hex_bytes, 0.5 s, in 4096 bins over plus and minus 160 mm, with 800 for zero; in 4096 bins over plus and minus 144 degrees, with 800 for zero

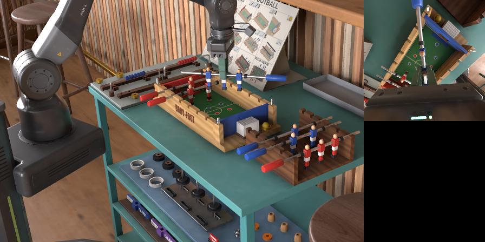R 79 733 1704, 0 100 0, -30 0 -95, 12. Base. Camera 897, -3 46 89, 100 7 0

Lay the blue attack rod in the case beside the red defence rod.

52860DA127FE8005ABEF7800800800
